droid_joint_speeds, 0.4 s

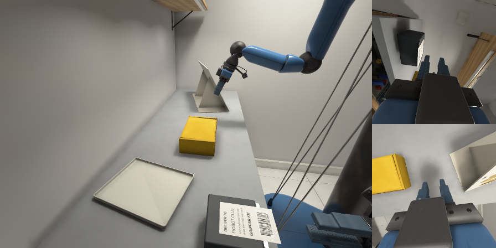R joints 2 2 103 1 -84 -2, 529 -234 162, 37 0 -93, -1 -100 -1, 30. L joints 83 -4 64 94 -84 -31, 334 475 124, 100 0 0, 0 -1 100, 24. Torso joints 816. Base. Camera 526 715 423, 16 -89 -44, -98 -18 0

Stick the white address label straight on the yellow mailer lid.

[0.00, 0.00, 0.00, 0.00, 0.00, 0.00, 0.68, 0.00, 0.00, 0.00, 0.00, 0.00, 0.00, 0.75, 0.000, -0.028, -0.097, 0.000]
